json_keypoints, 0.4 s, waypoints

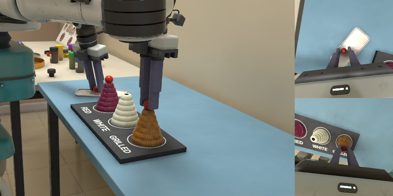R 331 -319 111, 0 0 -100, 0 -100 0, 24. L 431 135 22, 25 7 -97, 26 -97 0, 33. Camera -146 -954 361, 57 77 -29, 81 -58 5
{"right": {"points": [330.9, -319.4, 230.5, 330.9, -297.6, 110.6, 330.9, -341.2, 110.5]}, "left": {"points": [401.5, 126.5, 137.7, 438.3, 109.2, 21.7, 424.3, 160.5, 21.8]}}

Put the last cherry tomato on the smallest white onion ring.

{"right": {"points": [331.0, -319.5, 230.8, 331.0, -291.1, 110.8, 330.9, -347.8, 110.8]}, "left": {"points": [401.6, 126.5, 137.9, 437.7, 111.4, 21.9, 425.0, 158.3, 22.0]}}
